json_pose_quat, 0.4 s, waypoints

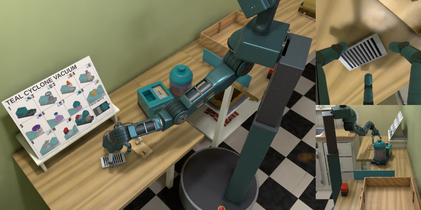R 460 460 897, 0 1 -100, -97 26 0, 88, tips 0 -52 153, 45 26 153, -45 26 153. Base. Camera -47 1025 2096, 30 -59 -75, -89 -45 0
{"arm": {"position": [0.460, 0.460, 0.897], "rotation": [0.002, -0.608, 0.794, 0.002], "gripper": 0.088, "thumb": [0.000, -0.052, 0.153], "index": [0.045, 0.026, 0.153], "middle": [-0.045, 0.026, 0.153]}, "base": [0.000, 0.000, 0.000]}

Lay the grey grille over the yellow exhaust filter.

{"arm": {"position": [0.459, 0.458, 0.888], "rotation": [0.001, -0.602, 0.798, 0.000], "gripper": 0.087, "index": [0.044, 0.026, 0.153], "middle": [-0.044, 0.026, 0.153]}}
